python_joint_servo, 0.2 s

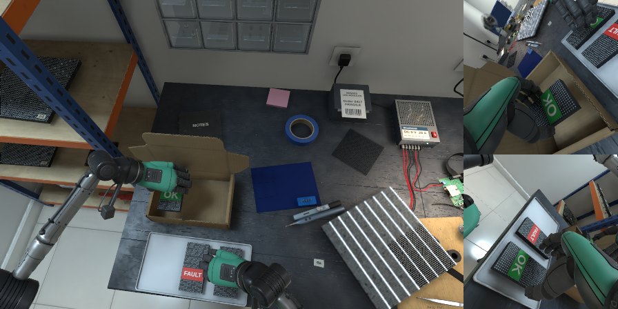R joints 27 55 -33 124 74 -66 -48, 404 -128 65, 20 -1 -98, 3 100 0, 75, tips 15 2 124, 21 92 125, 4 91 125, -12 92 122, -28 94 108. L joints 62 21 -43 73 73 -76 -62, 602 48 108, 21 -1 -98, 0 100 -1, 58, tips 16 -12 125, 21 -84 125, 4 -84 125, -12 -80 121, -28 -79 109. Torso joints 219. Base. Camera 350 -191 862, 44 10 -89, 11 -99 -5
right.servo_j([0.465, 0.956, -0.570, 2.158, 1.300, -1.144, -0.843])
right.gripper.move(0.075)
right.move_thumb(0.015, 0.002, 0.124)
right.move_index(0.021, 0.092, 0.125)
right.move_middle(0.004, 0.091, 0.125)
right.move_ring(-0.012, 0.092, 0.122)
right.move_little(-0.028, 0.094, 0.108)
left.servo_j([1.086, 0.364, -0.755, 1.279, 1.275, -1.323, -1.081])
left.gripper.move(0.058)
left.move_thumb(0.016, -0.012, 0.125)
left.move_index(0.021, -0.084, 0.125)
left.move_middle(0.004, -0.084, 0.125)
left.move_ring(-0.012, -0.080, 0.121)
left.move_little(-0.028, -0.079, 0.109)
torso.move(0.219)
base.move(0.000, 0.000, 0.000)

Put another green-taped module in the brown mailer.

right.servo_j([0.462, 0.953, -0.574, 2.151, 1.297, -1.139, -0.850])
right.move_thumb(0.015, 0.001, 0.125)
right.move_index(0.021, 0.092, 0.126)
right.move_middle(0.004, 0.092, 0.125)
right.move_ring(-0.013, 0.092, 0.122)
left.servo_j([1.077, 0.364, -0.757, 1.275, 1.271, -1.311, -1.089])
left.gripper.move(0.042)
left.move_thumb(0.018, -0.056, 0.112)
left.move_index(0.020, -0.057, 0.120)
left.move_middle(0.005, -0.069, 0.122)
left.move_ring(-0.012, -0.074, 0.121)
